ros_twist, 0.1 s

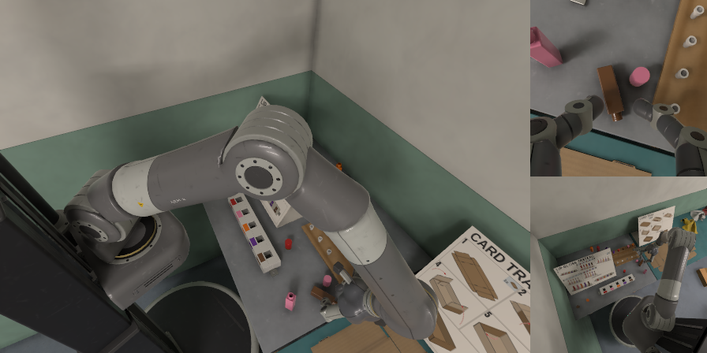R 374 -388 54, 8 49 -87, 100 -8 5, 33, tips 0 -29 176, 30 125 157, 0 27 178, -30 125 157. Base. Camera 47 -483 831, 47 51 -72, 71 -70 -3

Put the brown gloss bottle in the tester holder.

twist: {linear: {x: -0.006, y: 0.000, z: -0.034}, angular: {x: 0.00, y: 0.00, z: 0.00}}
gripper: {position: 0.033}
thumb: {thumb_x: 0.000, thumb_y: 0.000, thumb_z: 0.000}
index: {index_x: 0.000, index_y: 0.000, index_z: 0.000}
middle: {middle_x: 0.000, middle_y: 0.000, middle_z: 0.000}
ring: {ring_x: 0.000, ring_y: 0.000, ring_z: 0.000}
cmd_vel: {linear: {x: 0.000, y: 0.000}, angular: {z: 0.00}}
